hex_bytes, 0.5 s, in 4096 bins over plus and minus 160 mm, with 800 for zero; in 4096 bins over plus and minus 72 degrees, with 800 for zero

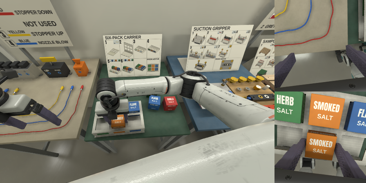R -101 510 203, 0 100 0, 99 0 10, 75. L -396 404 149, 0 100 0, 99 0 10, 128. Base. Head -15 52. Camera 577, 0 79 62, 100 0 0

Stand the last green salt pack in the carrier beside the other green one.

86586467E8018008074F1800800800800800800000800800800800800
